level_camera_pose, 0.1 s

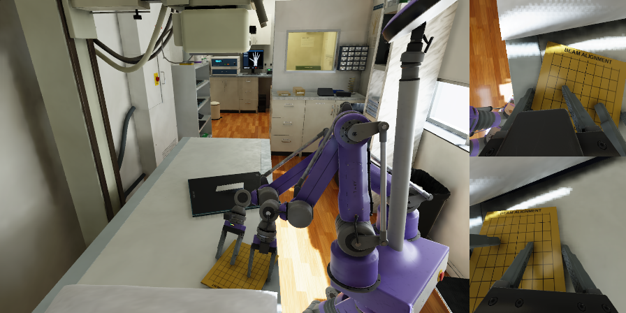R -44 754 778, -30 75 -59, -81 13 57, 60. L 78 755 697, -17 93 -32, -98 -11 18, 59. Camera 775, 0 39 92, 100 1 0
R489688445470575441419513557060 L520689424483593468402489518059

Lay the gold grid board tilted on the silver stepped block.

R491684443473574439418516555056 L518685425481593470403485517056
